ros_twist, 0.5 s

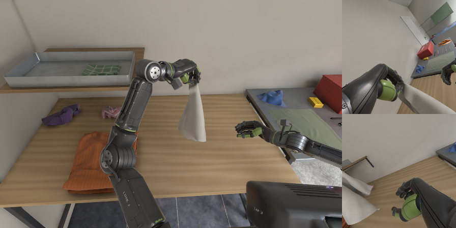R 528 -132 171, 17 90 -41, 98 -19 -1, 33, tips 15 23 125, 21 70 125, 4 71 125, -12 71 121, -27 73 109. L 579 95 409, 32 -46 -83, -47 68 -56, 0, tips 15 -48 120, 23 -58 125, 4 -57 125, -12 -52 122, -28 -54 110. Base. Camera -46 231 777, 76 -6 -65, -6 -100 1

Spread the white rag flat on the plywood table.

right_twist: {linear: {x: 0.016, y: 0.005, z: -0.008}, angular: {x: -0.01, y: -0.01, z: 0.31}}
right_gripper: {position: 0.033}
right_thumb: {thumb_x: 0.000, thumb_y: 0.000, thumb_z: 0.000}
right_index: {index_x: 0.000, index_y: 0.000, index_z: 0.000}
right_middle: {middle_x: 0.000, middle_y: 0.000, middle_z: 0.000}
right_ring: {ring_x: 0.000, ring_y: 0.000, ring_z: 0.000}
right_little: {little_x: 0.000, little_y: 0.000, little_z: 0.000}
left_twist: {linear: {x: -0.056, y: 0.003, z: -0.013}, angular: {x: 0.04, y: 0.03, z: -0.53}}
left_gripper: {position: 0.000}
left_thumb: {thumb_x: 0.000, thumb_y: 0.000, thumb_z: 0.000}
left_index: {index_x: 0.000, index_y: 0.000, index_z: 0.000}
left_middle: {middle_x: 0.000, middle_y: 0.000, middle_z: 0.000}
left_ring: {ring_x: 0.000, ring_y: 0.000, ring_z: 0.000}
left_little: {little_x: 0.000, little_y: 0.000, little_z: 0.000}
cmd_vel: {linear: {x: 0.000, y: 0.000}, angular: {z: 0.000}}
